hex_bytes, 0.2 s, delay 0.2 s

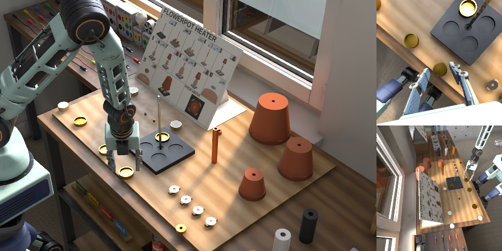R -187 1163 1271, -3 97 26, 100 1 8, 61. Base. Camera 1217, 0 62 78, 100 0 0

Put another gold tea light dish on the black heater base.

8008008128008008008E9800800800
